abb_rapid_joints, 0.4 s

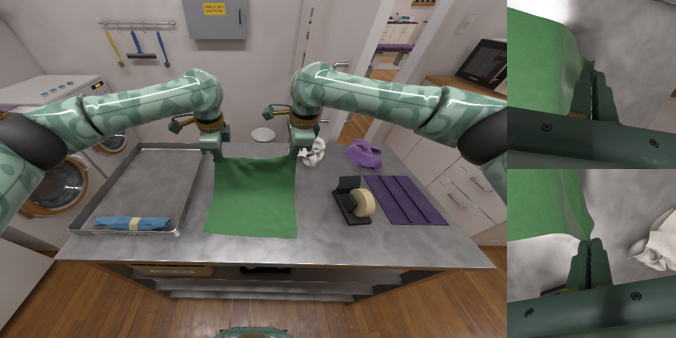R joints 103 27 -90 90 121 -107 6, 553 -118 147, 14 0 -99, 99 0 14, 2. L joints 99 25 -87 88 119 -110 7, 557 107 134, 13 0 -99, 99 0 13, 4. Torso joints 299. Base. Head 0 45. Camera 163 0 477, 71 0 -71, 0 -100 0
T_ROB_R: MoveAbsJ [103.2,27.4,-89.9,89.6,121.2,-107.4,6.3], vmax, fine, tool0;
T_ROB_R: g_MoveTo 2.5;
T_ROB_L: MoveAbsJ [99.4,25.2,-86.8,87.6,118.9,-109.5,7.4], vmax, fine, tool0;
T_ROB_L: g_MoveTo 4.1;
Set_torso [299.4];
Set_base [0.0,0.0,0.0];
Set_head [0.0,45.0];

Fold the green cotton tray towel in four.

T_ROB_R: MoveAbsJ [104.2,31.0,-91.3,100.8,120.1,-105.9,13.9], vmax, fine, tool0;
T_ROB_R: g_MoveTo 2.6;
T_ROB_L: MoveAbsJ [100.0,28.8,-87.8,96.9,118.3,-108.6,12.7], vmax, fine, tool0;
T_ROB_L: g_MoveTo 5.9;
Set_head [-0.1,45.0];
